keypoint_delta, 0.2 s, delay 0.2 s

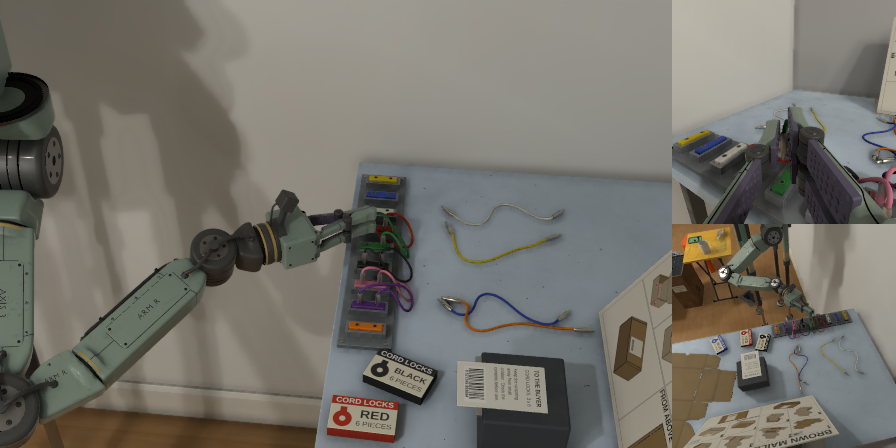R 44 932 1133, 92 1 39, 39 0 -92, 7. Base. Camera 1015, 0 64 77, 100 0 0

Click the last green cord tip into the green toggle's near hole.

R498515500502499497498499505
